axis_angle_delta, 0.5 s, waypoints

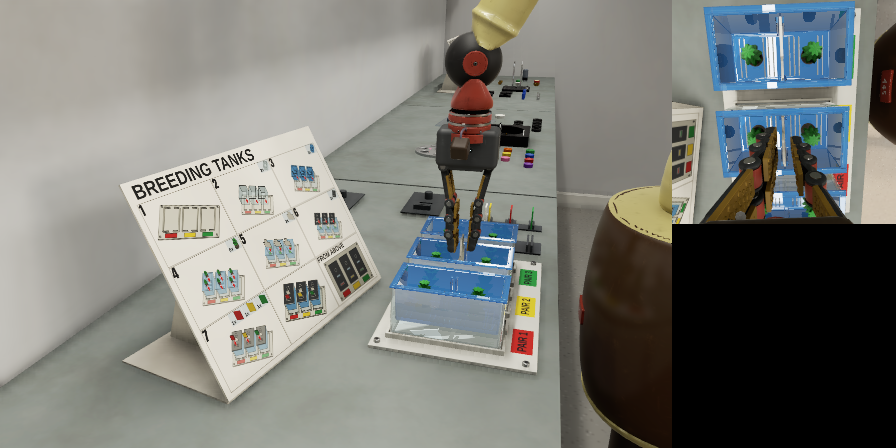R 399 60 113, -1 -1 -100, -100 0 1, 16. Base. Camera 315 1013 479, 28 -90 -34, -95 -30 -1

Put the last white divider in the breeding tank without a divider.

position: 0.1 -0.3 2.8
base: 0.0 0.0 0.0
